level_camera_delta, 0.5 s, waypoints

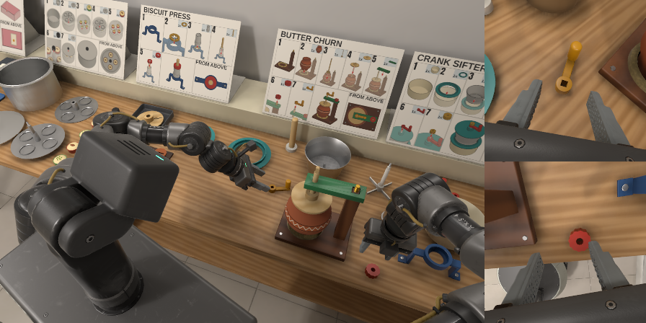R 342 835 436, -6 99 9, 95 8 -29, 56. L 57 870 708, 69 70 14, 20 1 -98, 56. Camera 931, -1 74 67, 100 1 0

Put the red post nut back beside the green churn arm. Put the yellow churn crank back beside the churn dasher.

R510540485489521494500 L500499499
